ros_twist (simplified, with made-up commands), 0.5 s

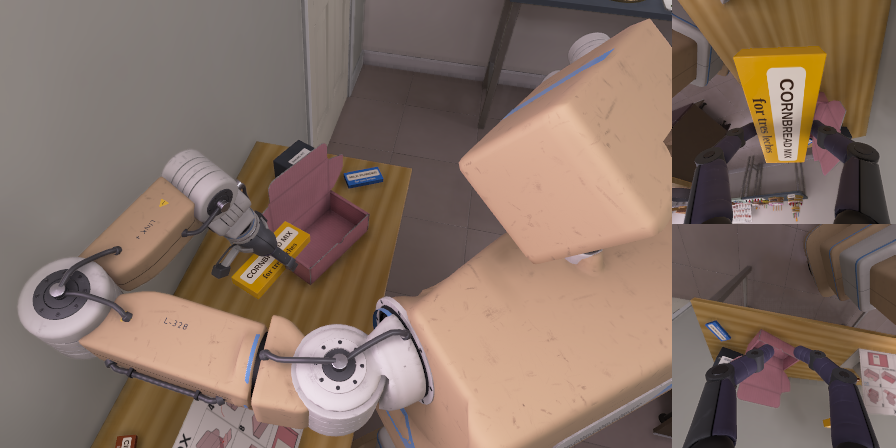R 382 -239 327, 19 32 -93, -87 50 0, 22, tips 0 -20 146, 0 19 147. L 380 242 329, 20 -32 -93, 85 52 0, 56, tips 0 36 146, 0 -37 147. Base. Camera -159 370 1067, 58 -28 -77, -43 -90 1

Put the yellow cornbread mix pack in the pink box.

right_twist: {linear: {x: -0.002, y: 0.005, z: 0.002}, angular: {x: 0.00, y: 0.00, z: 0.00}}
right_gripper: {position: 0.022}
right_thumb: {thumb_x: 0.000, thumb_y: 0.000, thumb_z: 0.000}
right_index: {index_x: 0.000, index_y: 0.000, index_z: 0.000}
left_twist: {linear: {x: -0.002, y: 0.004, z: -0.001}, angular: {x: 0.00, y: 0.00, z: 0.00}}
left_gripper: {position: 0.042}
left_thumb: {thumb_x: 0.000, thumb_y: 0.000, thumb_z: 0.000}
left_index: {index_x: 0.000, index_y: 0.000, index_z: 0.000}
cmd_vel: {linear: {x: 0.053, y: -0.057}, angular: {z: 0.165}}
